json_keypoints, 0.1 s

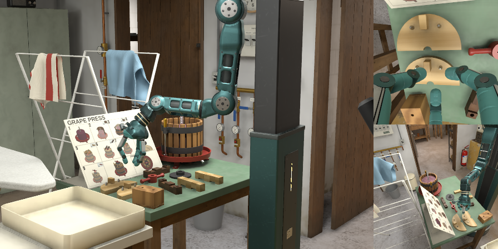R 411 185 119, 8 14 -99, -65 -74 -16, 34, tips 0 -25 152, 22 13 152, -22 13 152. Base. Camera -900 1703 621, 56 -81 -18, -82 -57 0
{"arm": {"points": [400.7, 169.2, 237.2, 428.2, 205.4, 122.9, 393.1, 165.4, 114.5], "thumb": [0.0, -25.0, 152.0], "index": [22.0, 12.7, 152.3], "middle": [-21.8, 12.6, 152.3]}, "base": [0.0, 0.0, 0.000]}

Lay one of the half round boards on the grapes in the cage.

{"arm": {"points": [431.0, 203.6, 217.7, 422.1, 234.1, 98.9, 388.9, 191.9, 102.7], "index": [22.2, 12.5, 152.3], "middle": [-22.0, 12.4, 152.3]}, "base": [-0.1, 0.0, 0.000]}
